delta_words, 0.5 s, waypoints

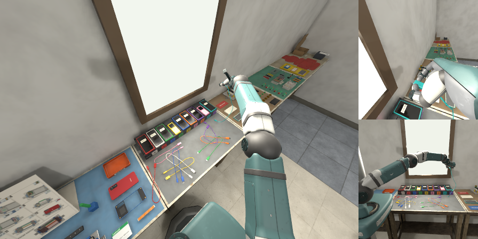R 298 473 720, -43 71 56, 78 -2 62, 5, tips 20 32 107, 18 58 109, 7 46 63. Base. Head 52 50. Camera 825, 0 77 64, 100 0 0

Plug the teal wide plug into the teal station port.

R right 1 down 1 away 1 tipaway 0 close 5t500507496i501491494m500500500 B508500500
